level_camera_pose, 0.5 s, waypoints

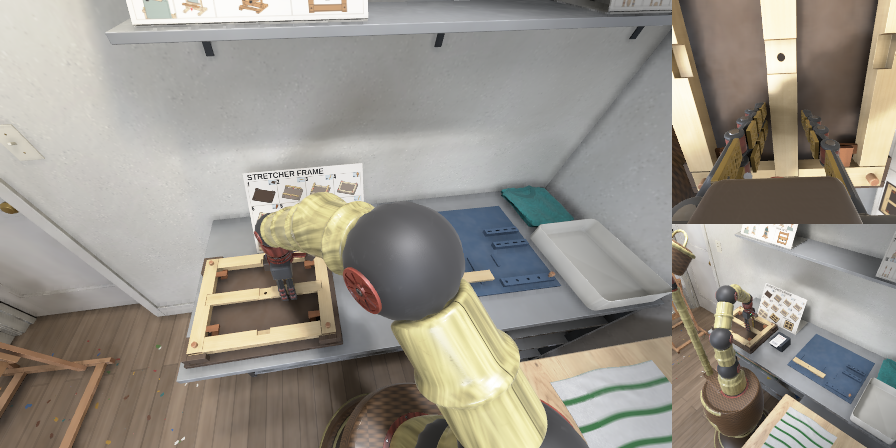R -145 738 389, 0 100 0, -14 1 99, 46. Base. Camera 1612, 0 75 66, 100 0 0
R464684347500600500486501599046 B500500500

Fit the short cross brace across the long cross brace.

R479665349500600499486501599046 B501500500
